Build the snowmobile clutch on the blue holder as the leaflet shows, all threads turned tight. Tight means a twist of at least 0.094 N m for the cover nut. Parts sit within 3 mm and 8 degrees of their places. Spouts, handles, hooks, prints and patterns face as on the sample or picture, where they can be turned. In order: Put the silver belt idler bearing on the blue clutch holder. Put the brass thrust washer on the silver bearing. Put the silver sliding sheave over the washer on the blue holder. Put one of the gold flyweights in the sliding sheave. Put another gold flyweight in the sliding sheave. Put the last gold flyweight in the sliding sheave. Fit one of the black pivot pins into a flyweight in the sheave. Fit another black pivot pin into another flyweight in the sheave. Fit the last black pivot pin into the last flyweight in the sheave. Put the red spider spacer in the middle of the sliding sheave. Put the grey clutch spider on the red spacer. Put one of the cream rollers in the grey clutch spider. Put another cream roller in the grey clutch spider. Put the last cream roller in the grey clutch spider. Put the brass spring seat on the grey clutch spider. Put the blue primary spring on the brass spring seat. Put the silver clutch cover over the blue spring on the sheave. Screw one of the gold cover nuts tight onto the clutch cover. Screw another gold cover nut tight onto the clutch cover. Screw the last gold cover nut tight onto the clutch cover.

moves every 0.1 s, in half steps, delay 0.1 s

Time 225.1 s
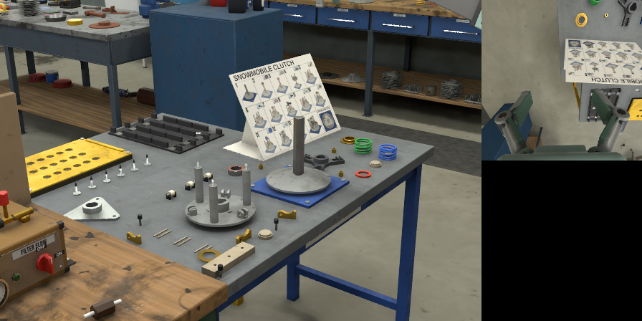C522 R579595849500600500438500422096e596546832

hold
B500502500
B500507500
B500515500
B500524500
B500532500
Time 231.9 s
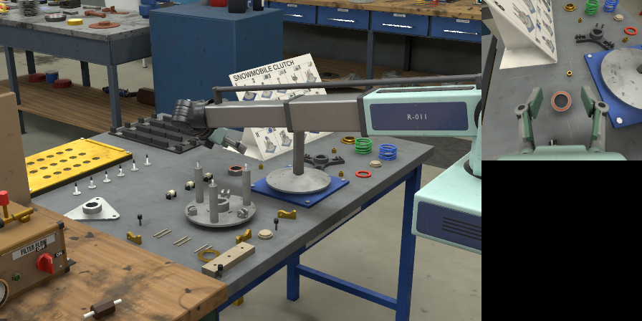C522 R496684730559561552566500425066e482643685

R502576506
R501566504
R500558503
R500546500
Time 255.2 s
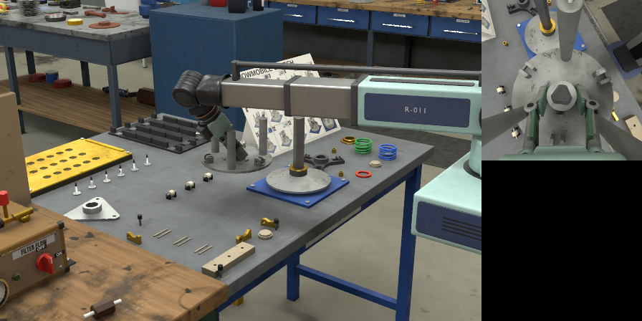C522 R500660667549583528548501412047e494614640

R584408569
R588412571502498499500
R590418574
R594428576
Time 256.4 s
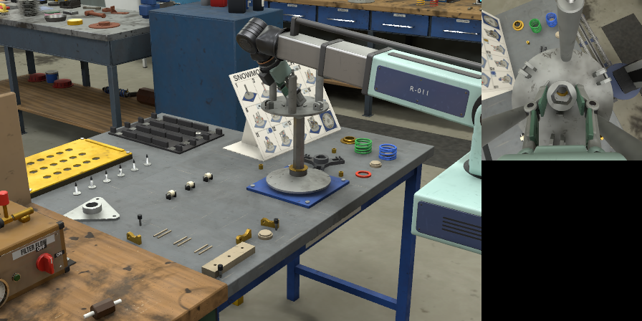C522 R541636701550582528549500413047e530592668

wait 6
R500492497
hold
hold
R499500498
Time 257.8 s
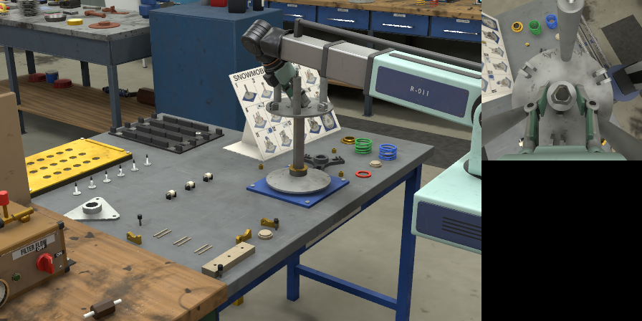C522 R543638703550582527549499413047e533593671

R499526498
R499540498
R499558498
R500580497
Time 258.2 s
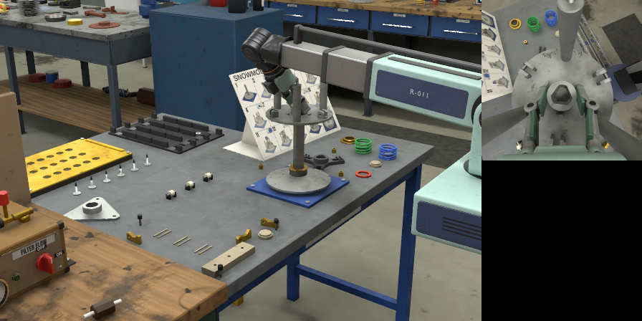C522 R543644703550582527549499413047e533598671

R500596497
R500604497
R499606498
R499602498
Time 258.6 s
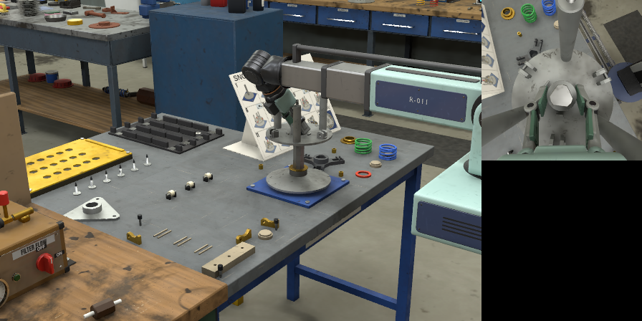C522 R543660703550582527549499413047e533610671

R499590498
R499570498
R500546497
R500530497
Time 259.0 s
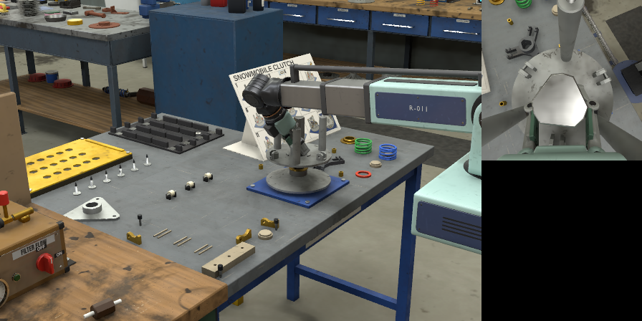C522 R543675704550582527549499413047e533624671

R500520497
hold
hold
hold
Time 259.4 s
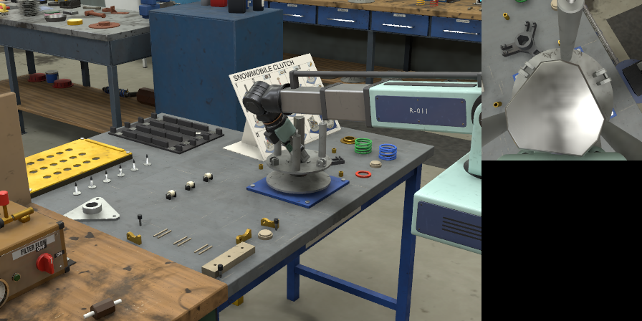C522 R543679703550582527549499413047e533628671

R499494498
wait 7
R499494498500500500511
R500500500
hold
hold
R500502500
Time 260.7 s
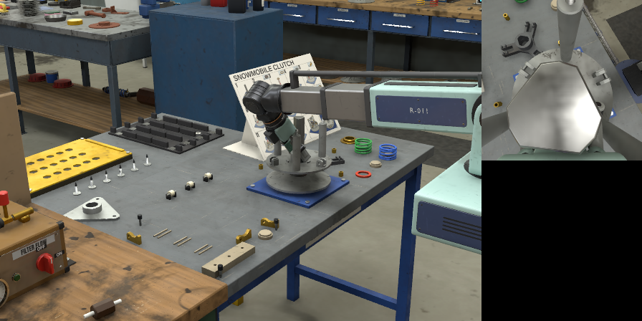C522 R543678703550582527549499413058e533628671

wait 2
R500488500
R500470500
R500436500
R500402500
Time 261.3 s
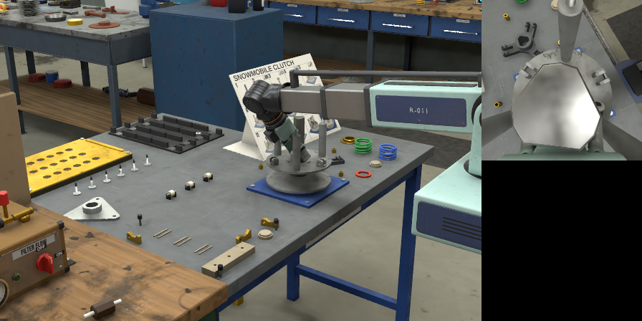C522 R543677703550582527549499413058e533627671

R499370496501502502500
R497346490505508504500
R490352475510520510500
R481374456518534517500
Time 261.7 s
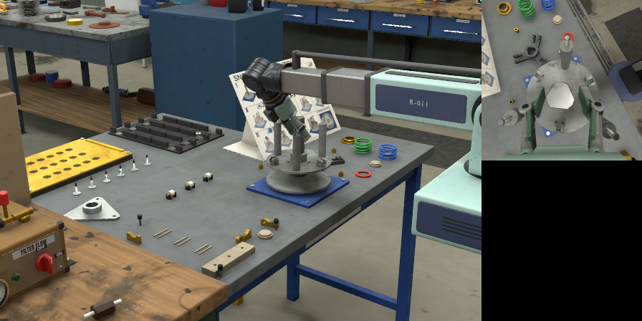C522 R543660703550582527548500412058e533612670

R470416435527554525500
R460454415536572533500
R450488397541588539500
R446510385544600544500
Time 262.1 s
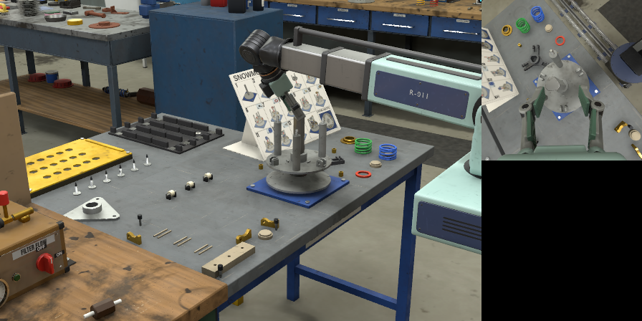C522 R539644695546585526525516404058e532597664

R443528377545606546500
R440540374544612547500
R439552373541614547500
R439562373540616548500
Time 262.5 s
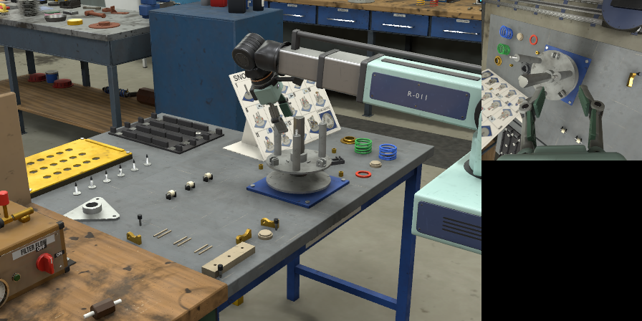C522 R530646676539589524467538414058e529598648

R439574373536618546500
R439584373533620546500
R439594373530620545500
R439604373527622545500
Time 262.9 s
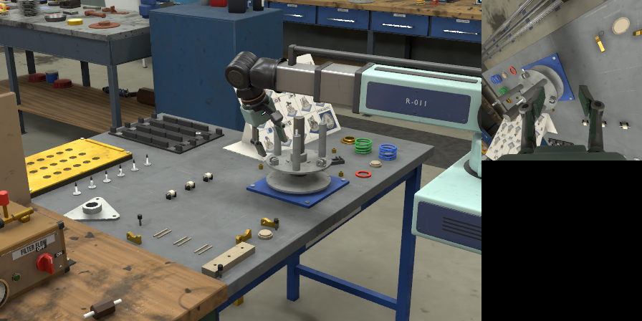C522 R521657656530593521416537460058e526605633

R442608376523618543500
R445608383518614539500
R450602397514602535500
R457592412510588530500
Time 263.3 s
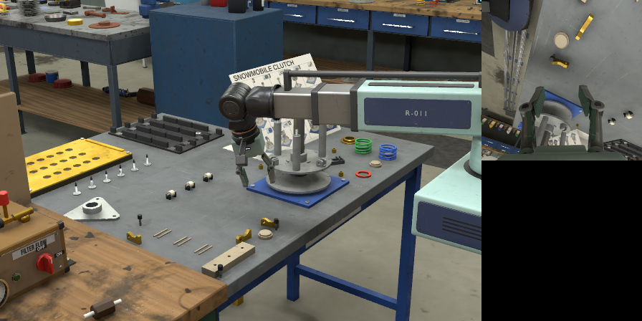C522 R512673637521596518404517523058e523617617

R467574432507568522500
R476554450505550516500
R486534468503532510500
R492518483
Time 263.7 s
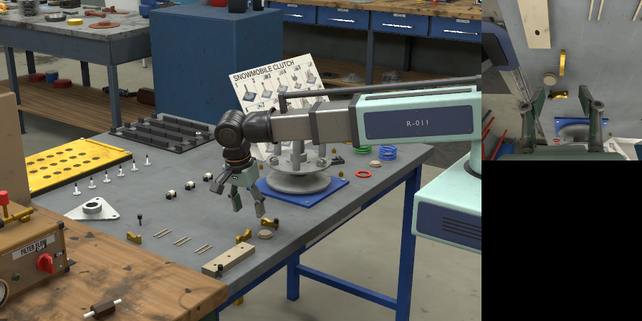C522 R506686625515598516421502561058e521627608

hold
hold
hold
R500502500500500500465
R498518501
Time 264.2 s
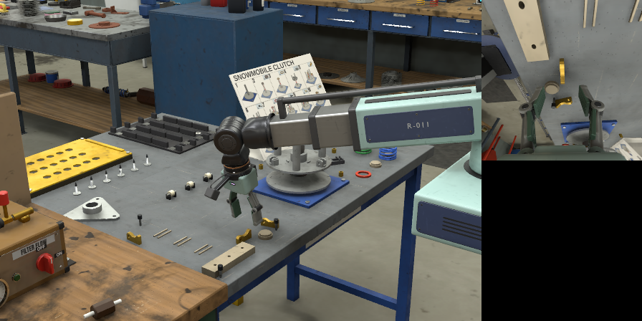C522 R505688623514598516426500567058e521629607

R498536501
R498550501500498500500
R498556501
R500548500
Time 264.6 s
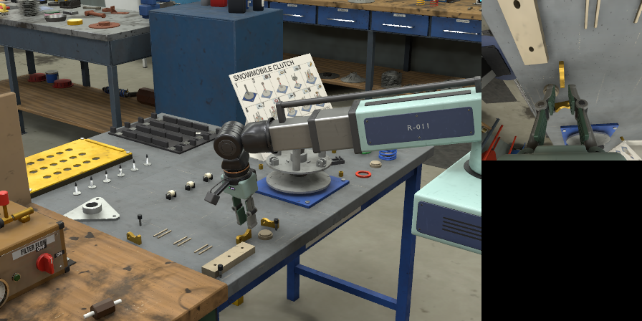C522 R505693623514598516426500567023e520632607

R500538500
R500522500
hold
hold
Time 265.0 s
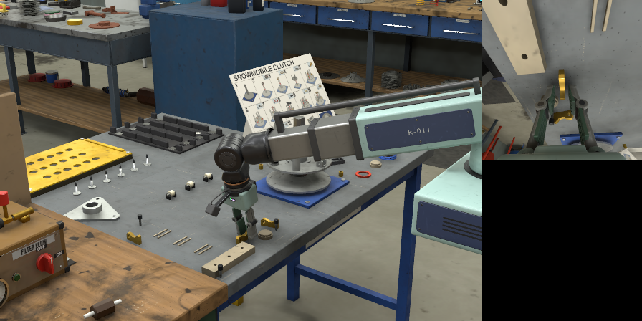C522 R505699623514598516425500566023e520638607

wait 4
R498502501
hold
hold
R500500500500500500477
hold
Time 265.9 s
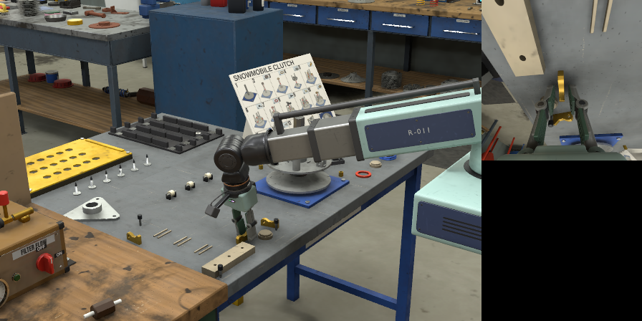C522 R504700623514598516425500566023e520638607

hold
hold
hold
hold
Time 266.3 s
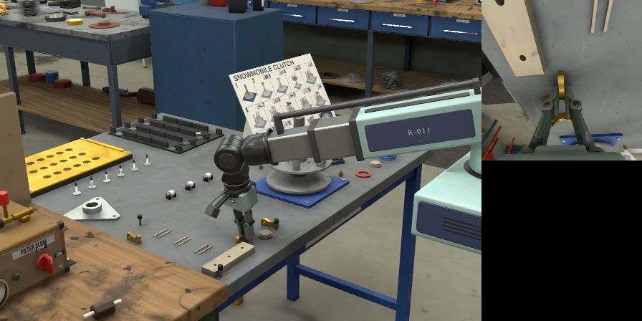C522 R504700623514598516425500566008e520638607

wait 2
R501480502
R501462504
R506446518499504498500
R511442534499506498500
R522444561498512497500
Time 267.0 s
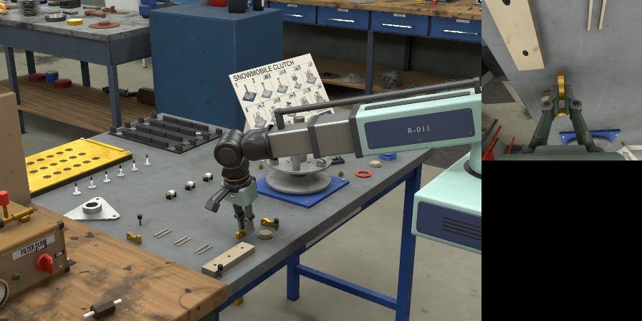C522 R505695624514598516425500566008e520634608

R530444588498516497500
R542444617496522495500
R548442637496526495500
R552444649498528494500
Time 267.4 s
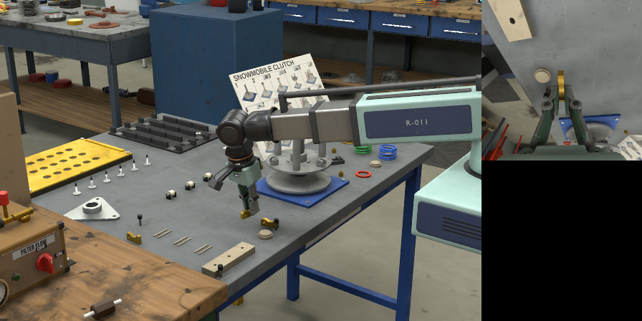C522 R509687635516598513431502572008e522627619

R554448655498528494500
R556454657498528491500
R555458660498528491500
R556464661498530491500
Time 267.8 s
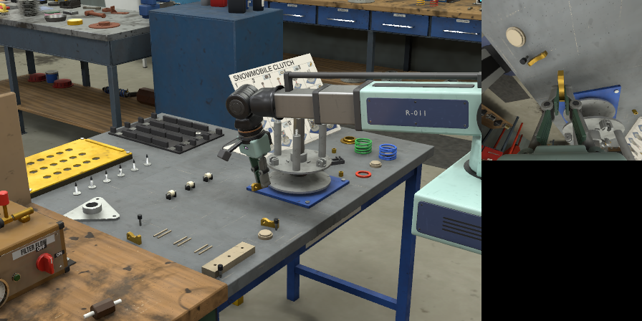C522 R517678659521598508442506582008e526620641

R555468660498530491500
R552476649498528491500
R547482633499524493500
R538490605499518493500
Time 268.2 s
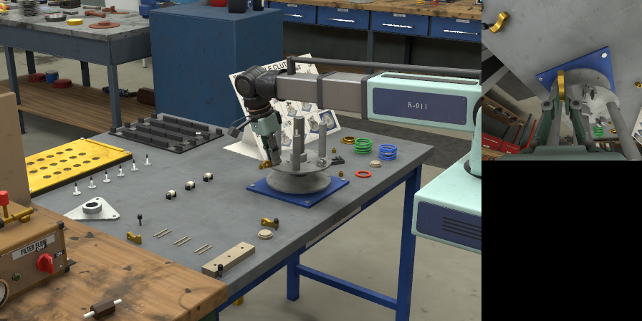C522 R525673684526597502457509590008e529616666

R527492578501514494500
R517496548
hold
hold
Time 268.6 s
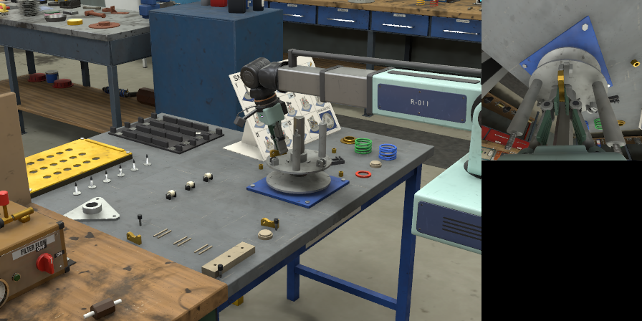C522 R530672698529596500465511593008e531616680

hold
hold
R502504499
R502508499
R502510499
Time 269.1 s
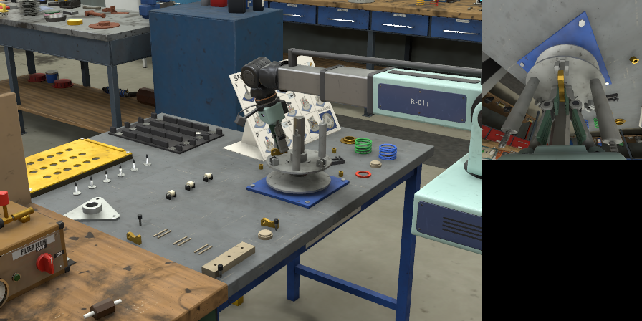C522 R531672699530596500466511593008e531616681

R500510500
R500506503
R498504504
R499504506
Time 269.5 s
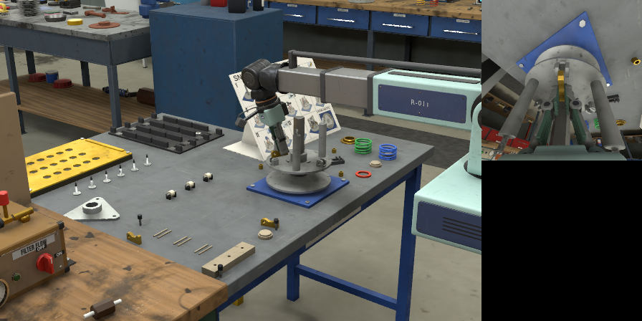C522 R531673699529596500466511593008e532617681

R498504504501500502500
R500506503504500502500
R500508500508500504500
R500514497512500506500
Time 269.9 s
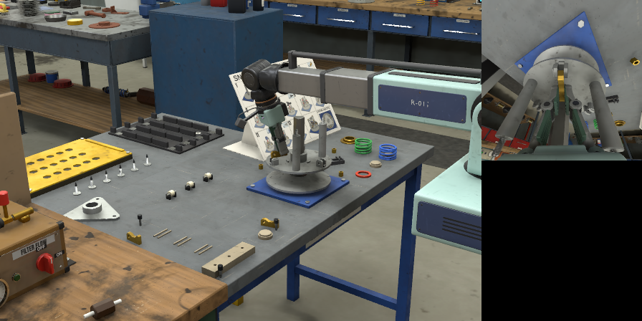C522 R531674700529596500465510593008e532617682

R502516496515498506500
R501518494514498505500
R502518496511498504500
R499514496
